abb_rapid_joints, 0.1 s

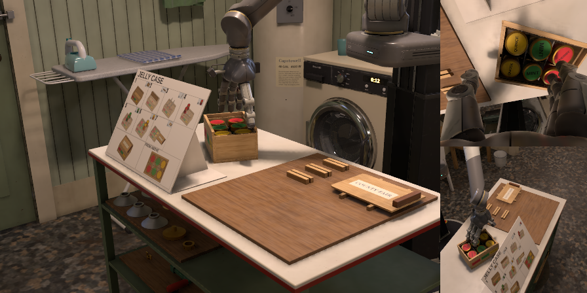R joints -46 54 -52 105 39 58 39, 584 55 144, 0 -2 -100, 3 -100 2, 149, tips 0 -87 178, 30 93 177, 0 85 179, -30 92 177. Torso joints 836. Base. Camera 1110 1615 610, -27 -91 -33, -95 29 -4
MoveAbsJ [-46.0,54.3,-52.2,105.5,38.9,58.4,39.1], vmax, fine, tool0;
g_MoveTo 148.6;
Set_thumb [0.0,-87.4,177.8];
Set_index [30.3,92.7,177.1];
Set_middle [0.0,84.5,179.5];
Set_ring [-30.3,92.0,177.4];
Set_torso [835.6];
Set_base [0.0,0.0,0.0];

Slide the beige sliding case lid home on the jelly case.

g_MoveTo 151.9;
Set_thumb [0.0,-93.4,175.4];
Set_index [30.3,90.3,177.8];
Set_middle [0.0,90.3,178.3];
Set_ring [-30.3,89.7,178.2];
Set_base [0.2,0.0,0.0];
